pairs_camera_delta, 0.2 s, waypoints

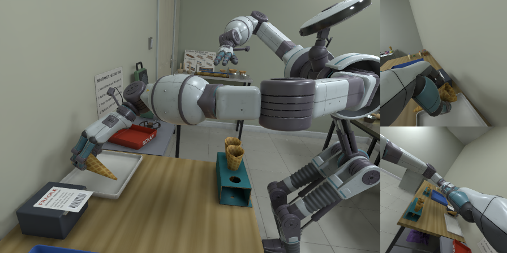R 146 -222 1011, -19 98 0, -25 -5 -97, 35, tips 72 128 92, 38 177 119, 6 190 126. L -319 98 692, -50 81 30, 23 -21 95, 43, tips 21 -26 154, 30 -90 155, 6 -88 154. Base. Camera 494, 7 -92 -39

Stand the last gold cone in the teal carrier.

R: position x=+0 y=+0 z=+0 rotation rx=+0.2 ry=+0.0 rz=+0.0 thumb thumb_x=+0 thumb_y=+0 thumb_z=+0 index index_x=+0 index_y=+0 index_z=+0 middle middle_x=+0 middle_y=+0 middle_z=+0 | L: position x=+35 y=-15 z=-8 rotation rx=+7.2 ry=+7.3 rz=+11.1 grip=-15 thumb thumb_x=+1 thumb_y=-6 thumb_z=-1 index index_x=+0 index_y=+5 index_z=+0 middle middle_x=+0 middle_y=+1 middle_z=-1 | base forward=+0 left=+0 turn_left=+0.0
